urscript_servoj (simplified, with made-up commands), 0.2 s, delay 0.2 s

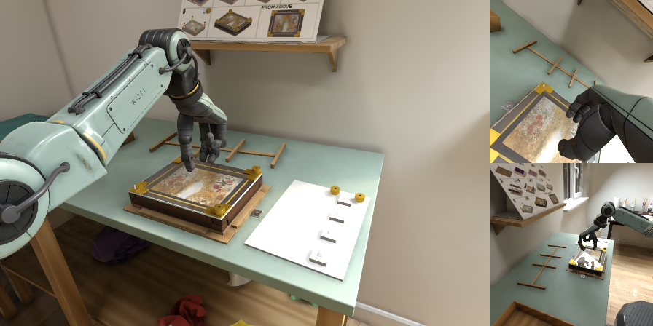R joints -30 10 101 -2 -84 4, 527 277 104, -15 -7 -99, 89 43 -17, 46, tips 20 22 149, 30 87 150, 8 88 150, -13 49 80. Torso joints 740. Base. Camera 242 -281 411, 53 71 -46, 79 -61 -3
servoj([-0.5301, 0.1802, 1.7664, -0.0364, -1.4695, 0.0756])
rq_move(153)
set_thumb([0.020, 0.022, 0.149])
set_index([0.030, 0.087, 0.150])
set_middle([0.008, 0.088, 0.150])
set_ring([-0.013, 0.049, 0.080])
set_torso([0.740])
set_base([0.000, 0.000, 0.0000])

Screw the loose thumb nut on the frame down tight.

servoj([-0.4159, 0.0336, 1.9544, 0.0193, -1.4367, -0.0297])
rq_move(190)
set_thumb([0.020, 0.032, 0.149])
set_index([0.030, 0.079, 0.150])
set_middle([0.008, 0.079, 0.150])
set_ring([-0.013, 0.049, 0.079])
